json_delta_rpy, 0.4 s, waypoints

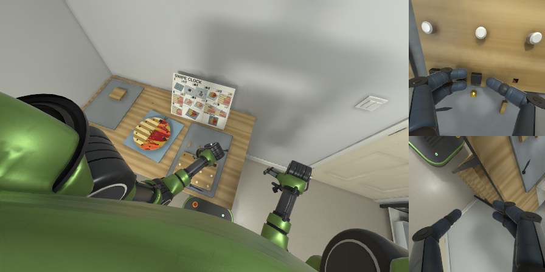R 385 -253 978, 24 35 -91, 52 74 42, 56, tips 0 -37 145, 12 36 147, -12 36 147. L 381 126 872, -1 -5 -100, 1 100 -5, 29, tips 0 23 129, 12 -23 131, -12 -23 131. Base. Camera 92 21 1828, 43 16 -89, 34 -94 0

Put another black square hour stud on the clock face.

{"right": {"position": {"x": -0.2, "y": 0.7, "z": 0.2}, "rotation": {"roll": 0.5, "pitch": -0.4, "yaw": 0.1}, "grip": 0.43, "thumb": {"thumb_x": 0.0, "thumb_y": -0.1, "thumb_z": 0.0}, "index": {"index_x": 0.0, "index_y": 0.5, "index_z": 0.0}}, "left": {"position": {"x": 0.2, "y": -0.9, "z": -4.2}, "rotation": {"roll": 0.1, "pitch": -0.6, "yaw": 0.0}, "thumb": {"thumb_x": 0.0, "thumb_y": -1.6, "thumb_z": 0.8}, "index": {"index_x": 0.0, "index_y": 2.4, "index_z": 0.0}, "middle": {"middle_x": 0.0, "middle_y": 2.5, "middle_z": 0.0}}, "base": {"forward": -0.1, "left": 0.2, "turn_left": 0.1}}
